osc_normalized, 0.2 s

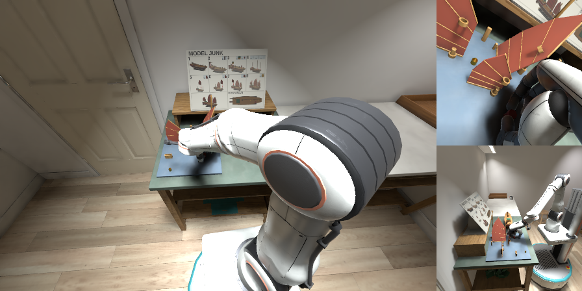R 538 144 19, 4 -1 -100, 91 -41 4, 2, tips 25 48 154, 26 81 157, 9 61 95, -14 58 85, -30 58 76. Base. Head -8 47. Camera 20 146 648, 67 -10 -73, -14 -99 0

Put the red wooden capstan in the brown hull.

[-0.001, -0.001, 0.080, 0.000, 0.000, 0.000, 1.00, 0.000, 0.000, 0.000, 0.000, 0.000, 0.000, 0.000, 0.003, -0.012, 0.001, 0.002, -0.012, -0.002, 0.003, -0.009, 0.000, 0.000, 0.000, 0.000, 0.000]
